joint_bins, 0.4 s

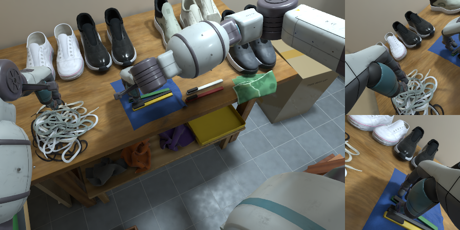R joints 107 20 -95 104 35 -89 97, 727 92 795, 5 -2 -100, 99 -16 5, 17, tips 22 39 153, 30 77 155, 6 76 154. L joints 69 56 -24 109 65 -79 7, 734 344 936, -1 0 -100, -91 42 1, 0, tips 21 -51 153, 30 -66 155, 6 -66 154. Torso joints 380. Base. Camera 196 320 1495, 44 -35 -83, -60 -80 1

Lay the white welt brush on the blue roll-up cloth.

132 134 134 138 133 122 125 39 128 128 128 128 128 128 128 129 128 128 128 128 128 128 128 128 0 128 128 128 128 128 128 128 128 128 128 128 128 128
